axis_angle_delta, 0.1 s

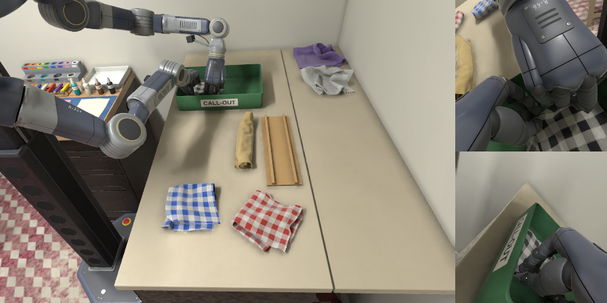R 377 325 39, 14 22 -97, -2 98 22, 0, tips 14 37 126, 24 48 125, 9 51 127, -11 43 56, -22 42 51. L 453 325 40, -17 20 -97, 5 98 19, 0, tips 18 -40 123, 24 -56 126, 6 -54 124, -10 -43 56, -22 -42 51. Base. Camera 602 -631 641, -8 71 -70, 100 4 -7

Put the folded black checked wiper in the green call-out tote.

right position: 0.0 -0.1 -0.4; rotation: 0.97 0.24 0.03 0.3; thumb: 0.2 2.3 -0.8; index: -0.4 -0.9 -0.4; middle: -0.3 -1.1 -0.6; ring: 0.0 0.0 0.0; little: 0.0 0.0 0.0
left position: 0.0 -0.1 -0.4; rotation: 0.98 0.00 0.19 0.2; thumb: -0.1 -1.4 -0.5; index: -0.2 0.9 -0.3; middle: -0.1 0.7 -0.3; ring: -0.1 0.0 0.1; little: 0.0 0.0 0.0
